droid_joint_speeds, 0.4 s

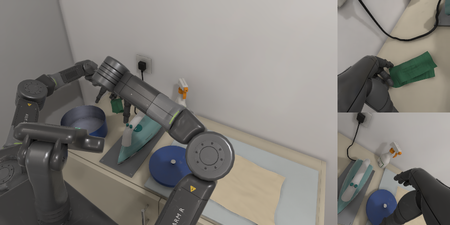R joints 142 5 -83 88 -86 97 -96, 429 82 298, 0 0 -100, 100 0 0, 96, tips 15 -12 123, 21 106 124, 4 106 125, -13 107 122, -28 104 102. L joints -65 130 53 46 141 -55 -45, 641 470 4, -9 -3 -100, -90 43 7, 91, tips 8 23 118, 21 -106 124, 4 -60 125, -12 -55 122, -21 -40 53. Torso joints 173. Camera -12 -327 836, 62 41 -68, 58 -81 4

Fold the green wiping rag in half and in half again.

[0.00, 0.00, 0.00, 0.00, 0.00, 0.00, 0.00, 0.00, 0.000, 0.000, 0.000, 0.000, 0.000, 0.000, 0.000, 0.000, 0.000, 0.000, 0.000, 0.000, 0.000, 0.000, 0.000, -0.02, -0.22, 0.12, 0.24, 0.08, 0.24, -0.13, 0.05, 0.000, 0.000, 0.000, 0.000, 0.000, 0.000, 0.000, 0.000, 0.000, 0.000, 0.000, 0.000, 0.000, 0.000, 0.000, 0.000]
